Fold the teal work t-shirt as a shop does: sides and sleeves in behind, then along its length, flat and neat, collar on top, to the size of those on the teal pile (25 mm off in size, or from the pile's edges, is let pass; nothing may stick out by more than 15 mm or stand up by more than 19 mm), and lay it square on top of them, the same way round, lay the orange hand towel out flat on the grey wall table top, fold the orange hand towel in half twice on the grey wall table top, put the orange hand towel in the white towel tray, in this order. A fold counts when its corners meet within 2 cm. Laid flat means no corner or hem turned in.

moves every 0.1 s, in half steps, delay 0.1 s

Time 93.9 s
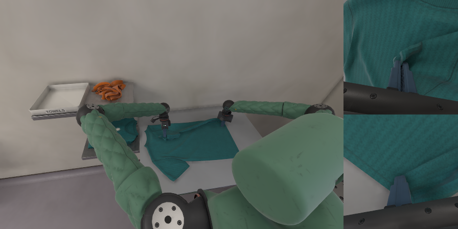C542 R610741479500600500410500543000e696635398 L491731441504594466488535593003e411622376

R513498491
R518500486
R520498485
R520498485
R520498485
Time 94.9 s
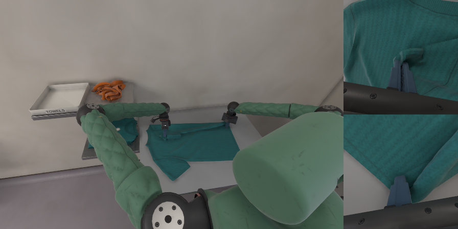C542 R618741474500600500410500543000e703634393 L491731441504594466488535593003e411622376

R502498496
hold
hold
R503492495
R502484490
R503474488
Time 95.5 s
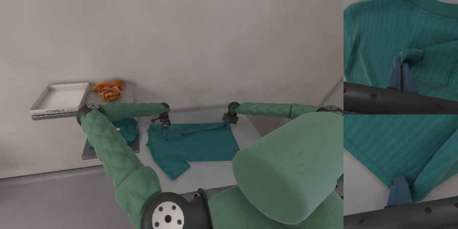C542 R619740473500600500410500543000e705634393 L491731441504594466488535593003e411622376

R502466490500502500510
R502458496500512500500
R501454503500524500522
R499452511500530500500
R499458515500534500512
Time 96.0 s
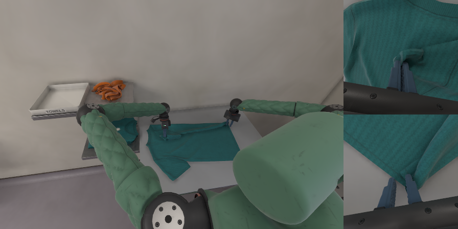C542 R620730473500600500417500555022e707630391 L491730441504594466488535593003e411622376

R499468515500536500500e478492518
R499482511500536500505
R498490510500534500500
R497494507500534500506
R497496505500536500500
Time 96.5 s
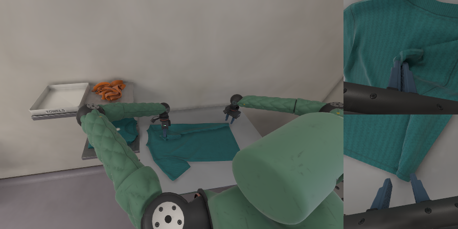C542 R620726477500600500439500579044e705628392 L491730441504594466488535593003e411622376

R498496504500536500505
R498496504501534498500
R497496505503534499506
R497498505502534501500
R498498504500534500504
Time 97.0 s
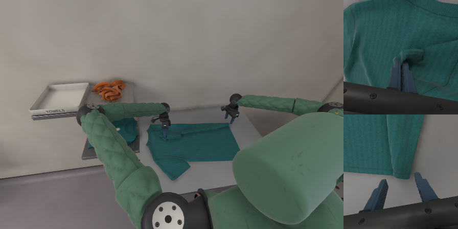C542 R619726479500600501467499594055e705629393 L491731441504594466488535593003e411622376

R497496501500530500500e480504515
R498496499500526500500
R500496500500520500500
R500498500500514500500
hold
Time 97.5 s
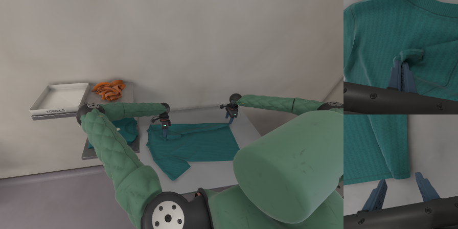C542 R619726480500600500488500599059e704628393 L491731441504594466488535593003e411622376

R499496497
hold
hold
R501500494e489520508 Le507518508
R500504491500502500497
R502510487500504500500
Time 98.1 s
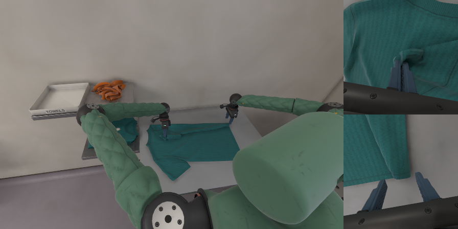C542 R619727479500600500489500599057e705630393 L491731441504594466487535593003e411623376

R501510485500506500493
R502522481500506500500
R501526483500506500500
R502530487500506500500
R501532494
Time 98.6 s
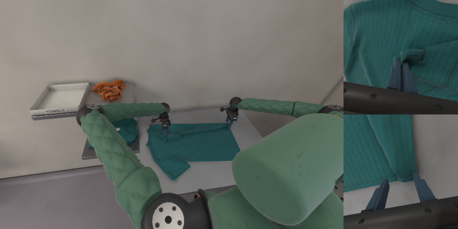C542 R620733476500600500495500600050e706633392 L491730441504594466488535593003e411623376

R499528497
R499522497
R499514497
R499510497
hold
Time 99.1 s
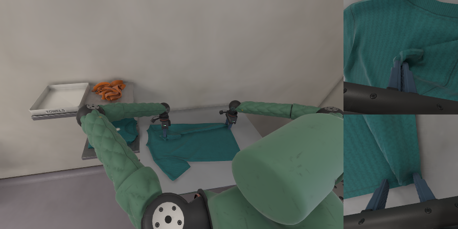C542 R620739476500600500495500600050e705636392 L491731441504594466488535593003e411623376

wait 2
R499496497500500500492
R500496500
R499498502500500500483
R498498504
R497496505501500498492
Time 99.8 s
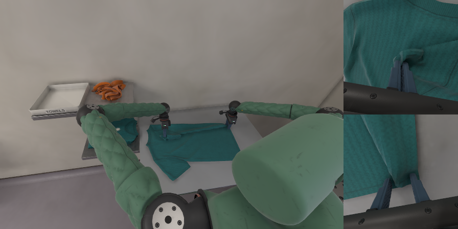C542 R620740476500600500495500600033e704636393 L491731441504594466488535593003e411623376

R499496506
R499496506500500500492
R500498504
R498498504500500500493
R498496504
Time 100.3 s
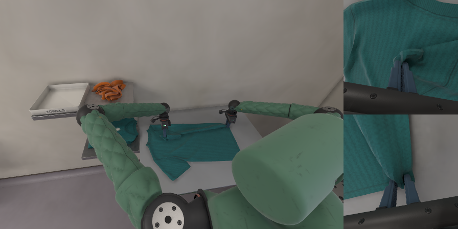C542 R620740478500600500495500600010e703636394 L491731441504594466488535593003e411623376

R497496505500500500495
R497496505500500500495
R498498504
R499498502
hold
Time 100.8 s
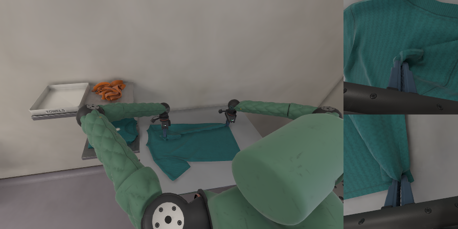C542 R620740480500600500495500600005e702637394 L491731441504594466488535593003e411623376

R498496499502500501490
hold
hold
R500492496 L498496499
R501486494 L500494500
